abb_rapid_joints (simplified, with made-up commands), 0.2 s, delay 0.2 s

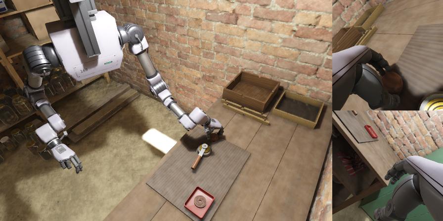R joints -46 22 132 20 -30 -24, 289 -292 138, 35 -8 -93, 82 51 26, 66, tips 15 6 125, 24 87 125, 5 87 126, -11 40 66, -27 38 59. L joints 8 13 75 -24 -76 84, 452 472 52, 0 0 -100, -18 -98 0, 54, tips 15 -13 125, 24 -81 125, 5 -81 125, -11 -40 66, -27 -38 59. Torso joints 785. Base. Camera 1032 -110 982, -67 33 -66, 49 87 -8
T_ROB_R: MoveAbsJ [-46.1,21.5,131.8,20.0,-30.0,-24.1], v10, fine, tool0;
T_ROB_R: g_MoveTo 66.2;
T_ROB_R: Set_thumb [15.1,6.1,124.5];
T_ROB_R: Set_index [24.2,87.3,125.2];
T_ROB_R: Set_middle [5.0,87.4,125.5];
T_ROB_R: Set_ring [-11.3,40.3,65.8];
T_ROB_R: Set_little [-27.1,37.9,59.5];
T_ROB_L: MoveAbsJ [7.7,12.5,74.6,-24.5,-76.0,83.7], v10, fine, tool0;
T_ROB_L: g_MoveTo 53.6;
T_ROB_L: Set_thumb [15.0,-12.8,124.6];
T_ROB_L: Set_index [23.6,-81.3,125.1];
T_ROB_L: Set_middle [5.0,-81.4,125.4];
T_ROB_L: Set_ring [-11.3,-40.1,66.3];
T_ROB_L: Set_little [-27.1,-37.7,59.1];
Set_torso [785.0];
Set_base [0.0,0.0,0.0];

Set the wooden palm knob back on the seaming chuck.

T_ROB_R: MoveAbsJ [-46.1,21.6,131.8,20.0,-30.0,-24.1], v10, fine, tool0;
T_ROB_R: g_MoveTo 66.3;
T_ROB_R: Set_thumb [14.6,6.4,124.5];
T_ROB_R: Set_index [24.5,87.4,125.2];
T_ROB_R: Set_ring [-11.6,40.5,65.0];
T_ROB_R: Set_little [-27.1,37.8,59.6];
T_ROB_L: MoveAbsJ [7.6,12.4,74.0,-24.7,-75.2,83.9], v20, fine, tool0;
T_ROB_L: g_MoveTo 46.4;
T_ROB_L: Set_thumb [15.0,-17.5,124.6];
T_ROB_L: Set_index [22.6,-76.3,125.1];
T_ROB_L: Set_middle [5.0,-76.4,125.4];
T_ROB_L: Set_ring [-11.3,-39.5,65.9];
T_ROB_L: Set_little [-27.3,-37.6,59.2];
Set_base [-0.1,0.2,0.0];
